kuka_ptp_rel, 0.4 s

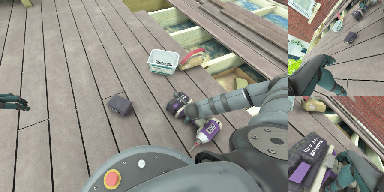R joints 54 72 -111 112 26 -77 151, 274 -392 18, 0 1 -100, 16 -99 -1, 92, tips 15 -7 124, 21 100 125, 5 100 125, -12 101 122, -27 99 105. L joints 31 49 -2 98 76 -92 -50, 459 294 260, 18 10 -98, -47 88 0, 95, tips 15 8 124, 21 -102 125, 4 -102 125, -12 -103 122, -27 -98 106. Torso joints 22. Head -25 56. Camera 116 -28 652, 50 -24 -83, -42 -91 0

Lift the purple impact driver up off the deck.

R: PTP_REL {A1 -0.18, A2 -0.11, A3 -0.03, A4 -0.12, A5 -0.13, A6 0.07, A7 0.18}
R: GRIP(68.4)
R: SET_thumb({thumb_x 1.9, thumb_y 17.0, thumb_z 1.0})
R: SET_index({index_x 0.0, index_y -12.0, index_z 2.0})
R: SET_middle({middle_x -1.0, middle_y -13.2, middle_z 0.0})
R: SET_ring({ring_x -1.0, ring_y -13.2, ring_z 1.0})
R: SET_little({little_x -3.7, little_y -7.8, little_z 3.4})
L: GRIP(94.5)
